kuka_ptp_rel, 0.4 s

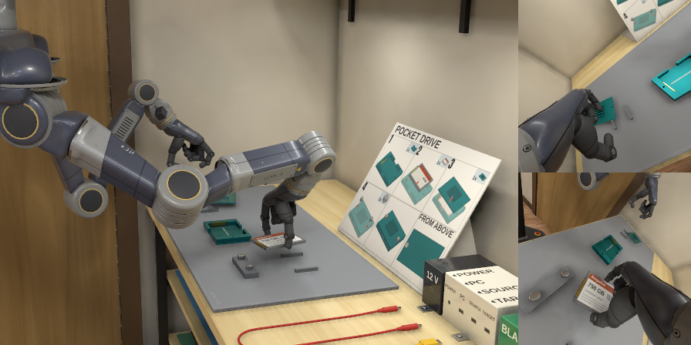R joints 21 65 -51 45 82 -96 -88, 571 -138 57, 1 0 -100, -25 97 -1, 44, tips 15 6 125, 15 86 126, 7 44 64, -9 40 58, -21 40 52. L joints 9 24 6 118 7 -106 -11, 460 263 118, 0 0 -100, -100 0 0, 30, tips 16 -15 107, 16 -78 108, 6 -44 74, -10 -40 66, -22 -39 60. Torso joints 588. Base. Camera 110 -1536 575, 28 93 -25, 96 -29 0

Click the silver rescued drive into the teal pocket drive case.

R: PTP_REL {A1 3.91, A2 -5.83, A3 -1.36, A4 14.48, A5 -3.79, A6 8.43, A7 20.81}
R: GRIP(29.3)
R: SET_middle({middle_x -0.3, middle_y 1.0, middle_z -0.4})
R: SET_ring({ring_x -0.9, ring_y 0.7, ring_z -0.7})
L: PTP_REL {A1 0.02, A2 -0.08, A3 0.03, A4 -0.10, A5 0.03, A6 0.15, A7 -0.04}
L: GRIP(30.2)
